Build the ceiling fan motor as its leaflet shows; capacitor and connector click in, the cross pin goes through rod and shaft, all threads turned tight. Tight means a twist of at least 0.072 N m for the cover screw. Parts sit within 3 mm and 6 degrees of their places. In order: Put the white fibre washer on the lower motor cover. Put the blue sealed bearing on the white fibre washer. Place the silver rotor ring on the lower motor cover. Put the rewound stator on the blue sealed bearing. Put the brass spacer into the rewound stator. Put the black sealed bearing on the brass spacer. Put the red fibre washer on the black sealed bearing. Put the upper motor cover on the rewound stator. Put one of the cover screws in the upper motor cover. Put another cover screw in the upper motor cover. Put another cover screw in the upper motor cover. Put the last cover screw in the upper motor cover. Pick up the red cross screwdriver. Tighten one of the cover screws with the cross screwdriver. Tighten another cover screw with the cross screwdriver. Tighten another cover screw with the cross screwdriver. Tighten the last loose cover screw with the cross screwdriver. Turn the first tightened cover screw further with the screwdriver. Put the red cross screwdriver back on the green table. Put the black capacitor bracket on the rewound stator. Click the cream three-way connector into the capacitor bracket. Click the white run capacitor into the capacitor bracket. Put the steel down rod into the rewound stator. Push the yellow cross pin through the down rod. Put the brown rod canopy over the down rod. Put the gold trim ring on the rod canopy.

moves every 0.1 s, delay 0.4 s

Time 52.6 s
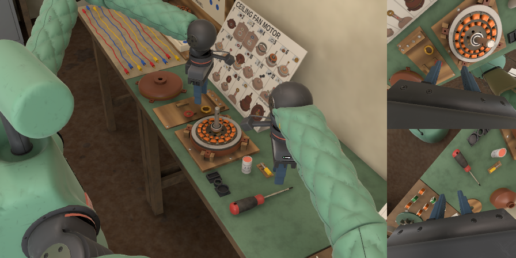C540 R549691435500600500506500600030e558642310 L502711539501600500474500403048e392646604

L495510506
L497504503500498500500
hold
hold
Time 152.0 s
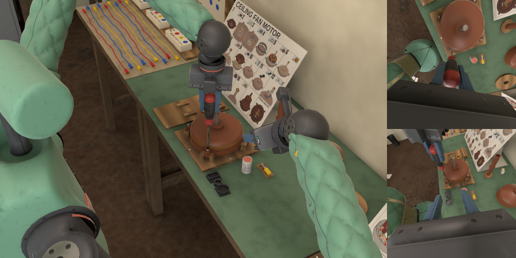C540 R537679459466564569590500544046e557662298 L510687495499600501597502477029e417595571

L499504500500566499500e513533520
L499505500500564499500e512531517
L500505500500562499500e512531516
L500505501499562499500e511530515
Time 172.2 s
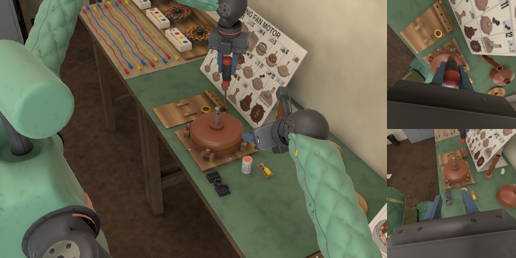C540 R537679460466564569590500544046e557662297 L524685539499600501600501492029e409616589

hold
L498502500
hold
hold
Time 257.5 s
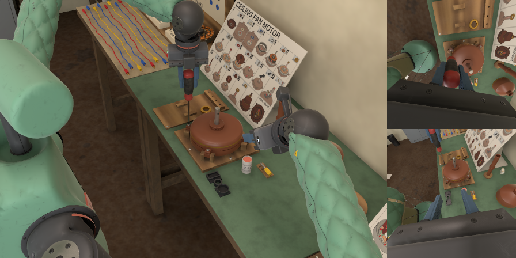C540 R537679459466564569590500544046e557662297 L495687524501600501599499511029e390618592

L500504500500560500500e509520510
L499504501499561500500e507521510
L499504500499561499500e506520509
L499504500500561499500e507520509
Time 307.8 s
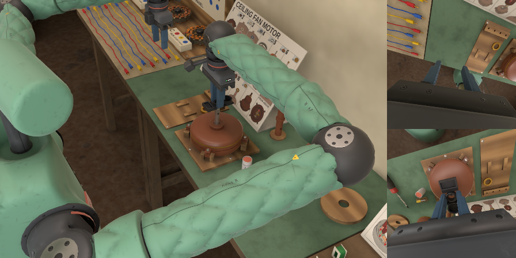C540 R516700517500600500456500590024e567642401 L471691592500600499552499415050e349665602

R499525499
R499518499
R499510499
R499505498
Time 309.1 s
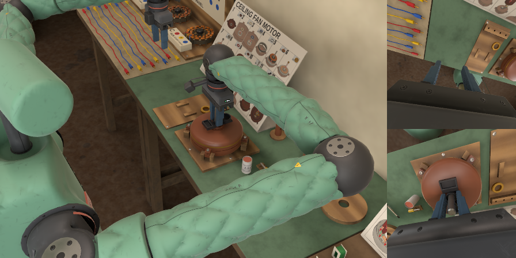C540 R516716517499600500456500590024e569650403 L471691592500600499553499415050e348665602

R500488498e498495502
R500477499e497490502
R500464499e495485502
R505461500501505500500e496485498
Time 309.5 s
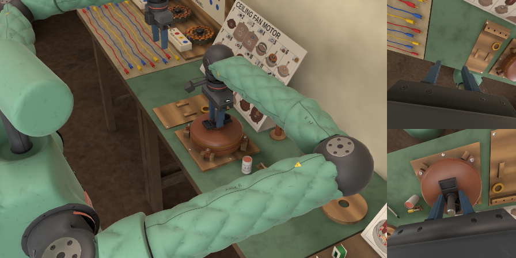C540 R516716517499600500456500590035e569650403 L471691592500600499552499415050e348665602

R514465502504514501500e497487494
R525472506507525501500
R535476508509534502500
R541478510510539504518
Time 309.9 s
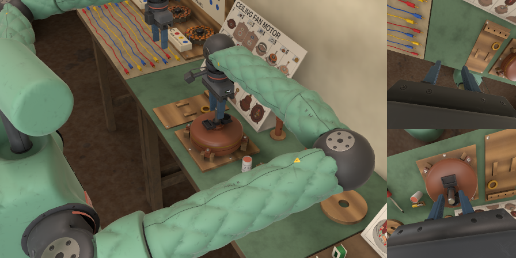C540 R517704517500600500458500591035e567643401 L471691592500600499552499415050e348665602

R544479510510540506500
R544481511510540507500e503500486
R543483511510539508500e502499488
R544486511510539509500
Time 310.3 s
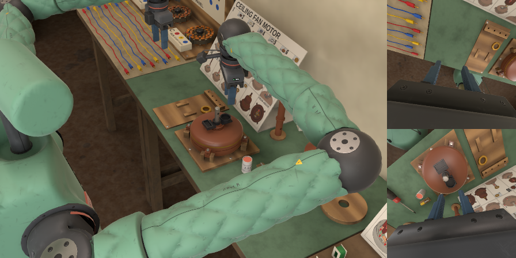C540 R530694521499599512500488599035e568640393 L471691592500600499552499415050e348665602

R545489510510539510500
R546493510510539512500
R546497510511538514500
R545504511511538515500e506516495
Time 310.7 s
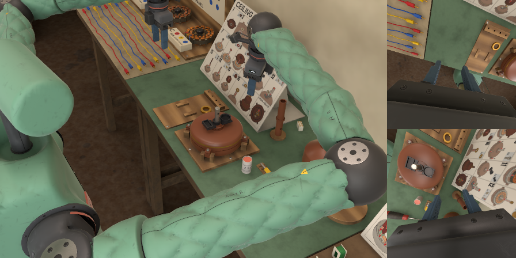C540 R548687525498597526554479581053e569639386 L471691592500600499553499415050e348665602

R544511511510537517500e506518498
R540519509509531515500e506520501
R537529507507522511500
R533541506504514507500
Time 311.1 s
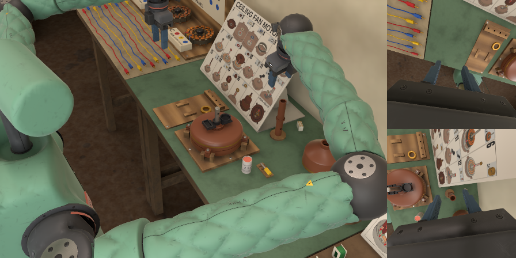C540 R568687530499591541592485537053e571643381 L471691592500600499553499415050e348665602

R526547505
R518552503
R511552502
R506545500
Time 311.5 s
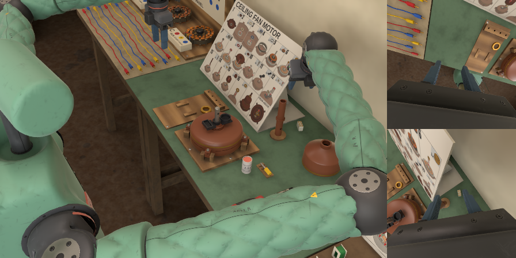C540 R584699534499587550600500503053e574651380 L471691592500600499553499415050e348665602

R502533499e502519508
R501521499
R500511499
R500505499
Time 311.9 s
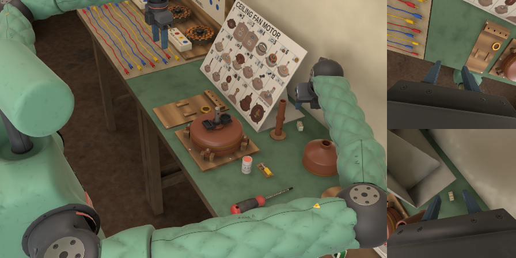C540 R589720535499587550600501502053e576663381 L471691592500600499552499415050e348665602

hold
hold
hold
hold
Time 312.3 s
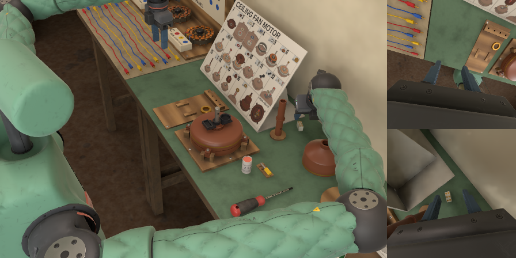C540 R590727535499587550600500502053e576666382 L471691592500600499552499415050e348665602

hold
R499504499
R499510499500499500500
R499516499500498500500
R500517499501498500500
R499514499
R499508499500499500500
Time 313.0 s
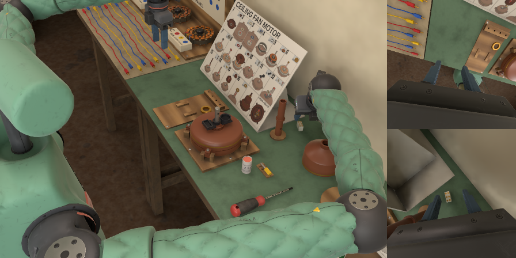C540 R590728535499587550600500502053e576667382 L471691592500600499552499415050e348665602

R499501499
hold
hold
R500498499501500500460
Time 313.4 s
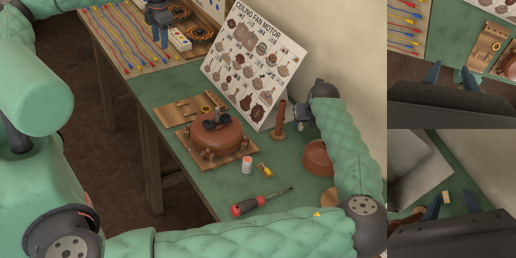C540 R590735535498586550600500504053e577671382 L471691592500600499552499415050e348665602

R500498499501500500460
R500499498500500500460
R499498499500500500460
R499498499
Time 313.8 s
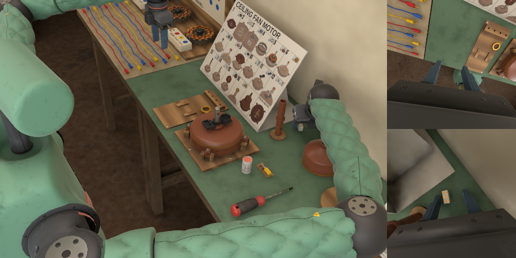C540 R590735535497587550600500505053e577671382 L471691592500600499552499415050e348665602

hold
hold
hold
R499495499
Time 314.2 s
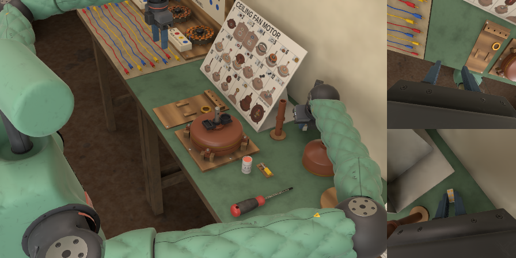C540 R590735535497586550600500505013e577671382 L471691592500600499552499415050e348665602

R499488499
R499476498500499499500
R498462497500497499500e498486504
R495451494499495500500e497481501
R491443491499494500500
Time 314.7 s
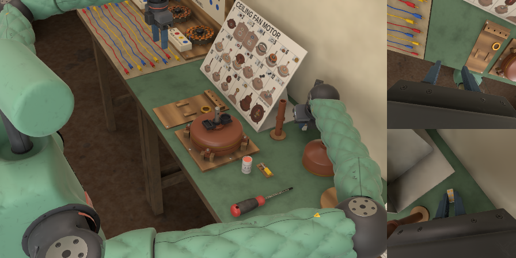C540 R590734535497586550600500505013e577670382 L471691592500600499552499415050e348665602

R485444486499494500500
R479446481500494500500
R473456474500494501500
R466464468500494501500
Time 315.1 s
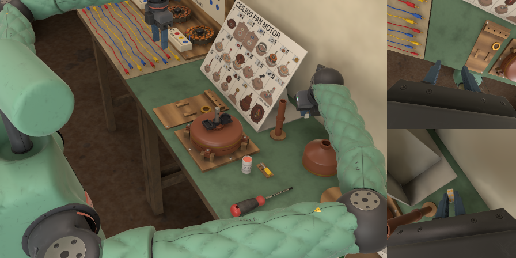C540 R588716533495587549599500510013e576662380 L471691592500600499552499415050e348666602

R461476463500494500500e499489472
R457488460500494500500e499494470
R457500460499494501500e500501470
R456509459499493501500e500506470
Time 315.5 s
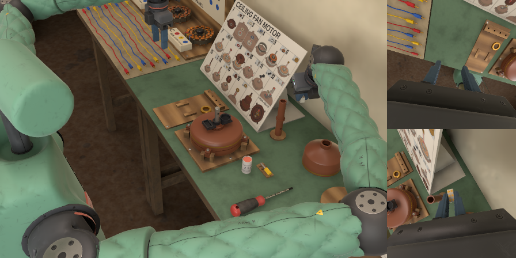C540 R577698524491587549598500519013e575654371 L471691592500600499552499415050e348666602

R457516460500493501500
R457521461500494500500
R459525462500494500500
R461527464500494501500e500514477
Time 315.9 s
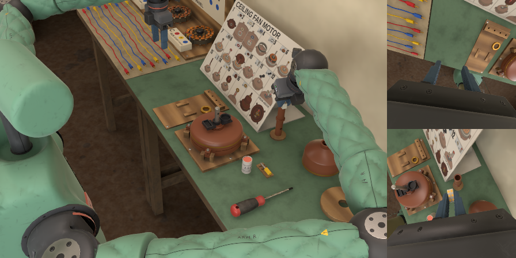C540 R560696508487587547596500527013e574652356 L471691592500600499553499415050e348665602

R461531464500494501500
R463531466500494501500
R465534467500494501500
R469535470500494500500e500519485
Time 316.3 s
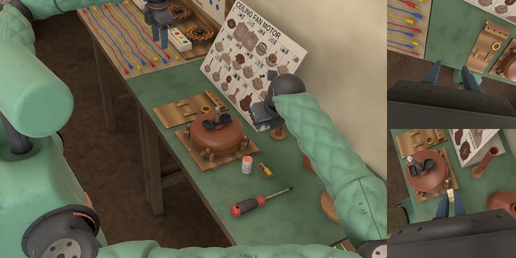C540 R543706493483587547594500535013e573656343 L471691592500600499552499415050e348666602

R474530475500495500500e500515489
R480524481500496500500e500512494
R487516488
R493509493500499500500
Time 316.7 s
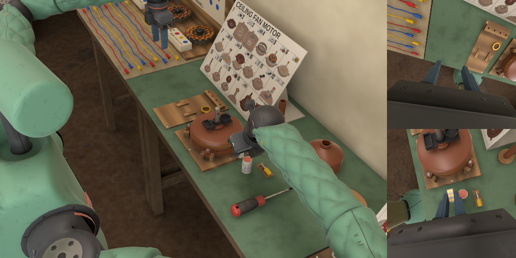C540 R529720481479587545590500543013e573663334 L471691592500600499553499415050e348666602

R496504496
hold
hold
hold
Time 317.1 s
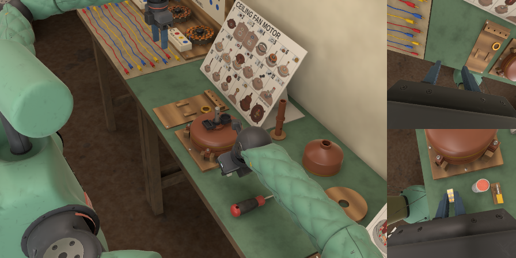C540 R522728475477587544589500546013e573666332 L471691592500600499553499415050e348666602

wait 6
R499504498
R499510498
R500514498
R500513499
R500509499
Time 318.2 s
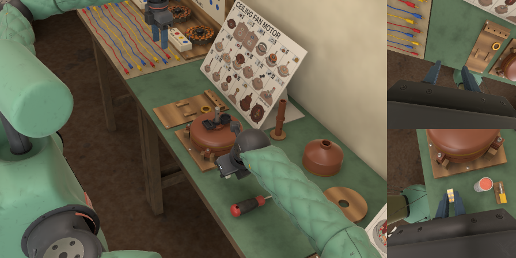C540 R522728475477587544589500546013e573667331 L471691592500600499552499415050e348665602

R499506499
hold
hold
R500499499
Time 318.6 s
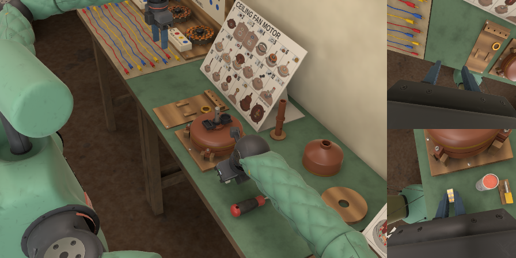C540 R522734475477587544589500546013e573670332 L471691592500600499552499415050e348665602

hold
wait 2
R500499499500500500529
hold
hold
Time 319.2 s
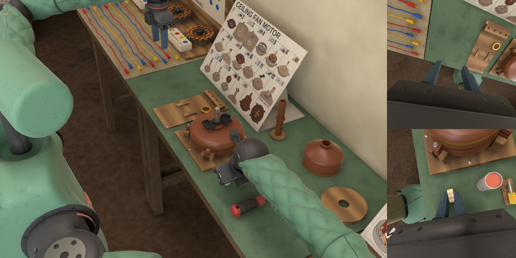C540 R522735475477587544589500546013e573671332 L471691592500600499552499415050e348665602

hold
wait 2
R500496498
R500490496
R501482495
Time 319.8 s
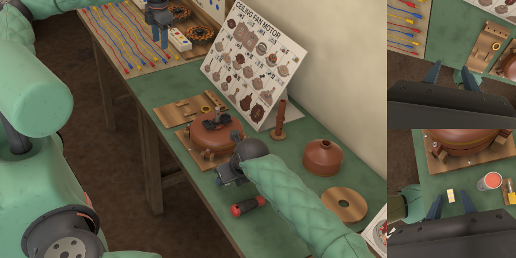C540 R522736475477587544589500546042e573671332 L471691592500600499552499415050e348665602

R502475494e498490492
R502477494500495497500e498488497
R502485496499487492500e500488507
R500494499498479487503e503490518
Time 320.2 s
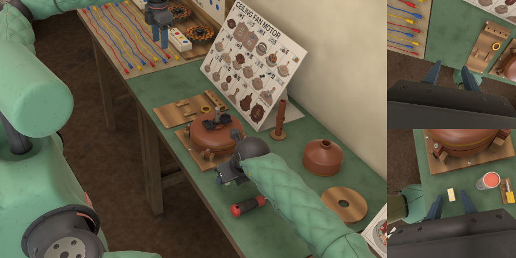C540 R522732474477587544589500546042e573669330 L471691592500600499552499415050e348665602

R499497501497472484500e505490524
R498498501497467482500
R498499500496465482500
R499499500495466484500e503488531
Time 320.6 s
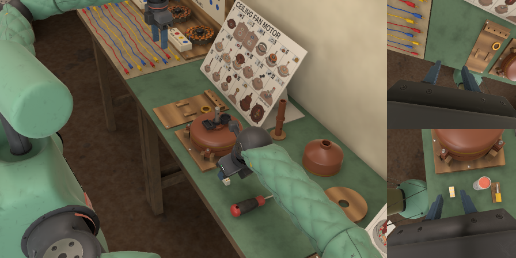C540 R523726473479589540580492560042e572664331 L471691592500600499553499415050e348666602

R499499501494465485500
R498500501494464486500
R498501501493464488500e502491532
R499500501492465490500
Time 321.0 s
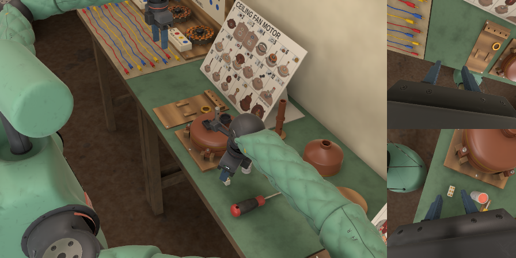C540 R523726474486596525539482590045e574659342 L471691592500600499552499415050e348666602

R499500501492467491500
R499500500493472493500
R499500499495480496500e500496518
R499500499497487498500
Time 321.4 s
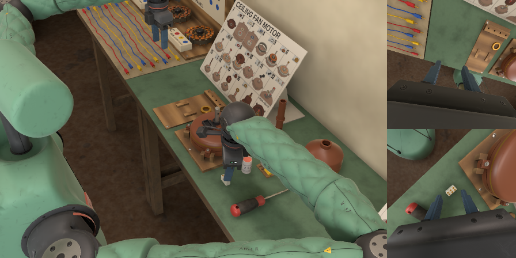C540 R522726474494599510488489599045e574654354 L471691592500600499552499415050e348665602

R500499499498492498500
R500499499499496499500
hold
hold
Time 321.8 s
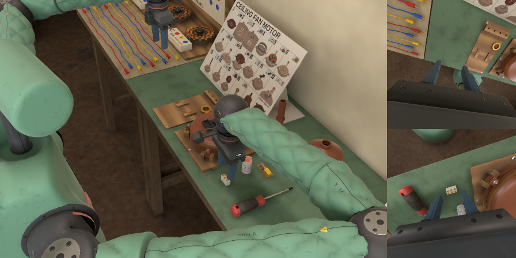C540 R522727475499600501457498590045e574652361 L471691592500600499552499415050e348665602

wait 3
R499505499
R499511499
R499517499
R499518499
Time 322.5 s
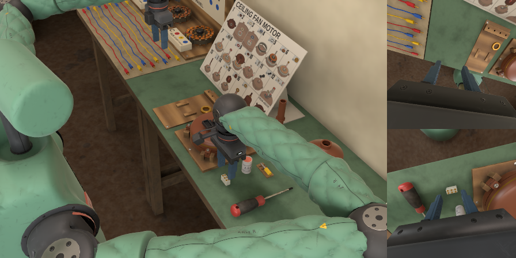C540 R522727475500600500453500589045e574652362 L471691592500600499553499415050e348665602

R499514499
R499507499
R499502499
hold
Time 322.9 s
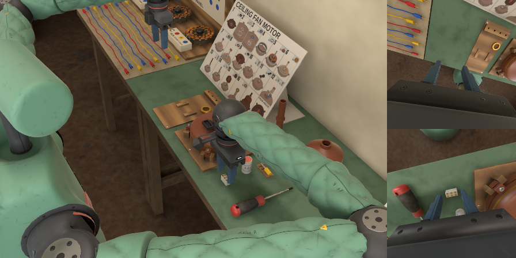C540 R522733475500600500453500588045e575656363 L471691592500600499553499415050e348665602

hold
R500498499500500500460
R500498499500500500460
R500499499500500500460
